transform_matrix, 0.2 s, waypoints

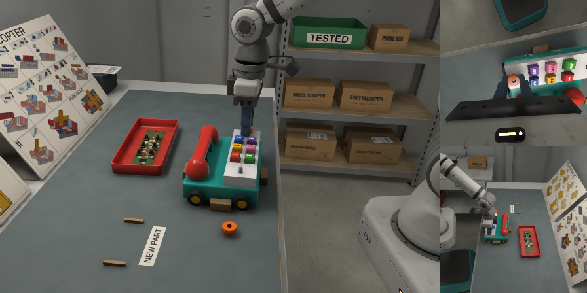R 410 -217 96, -1 0 -100, 30 95 0, 24. Camera 547 510 464, -9 -86 -49, -100 10 2
matrix: -0.953 0.303 -0.005 0.410 0.303 0.953 0.004 -0.217 0.006 0.002 -1.000 0.096; gripper: 0.024

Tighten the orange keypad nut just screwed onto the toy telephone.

matrix: -0.955 0.296 -0.006 0.410 0.296 0.955 0.006 -0.218 0.007 0.004 -1.000 0.096; gripper: 0.036
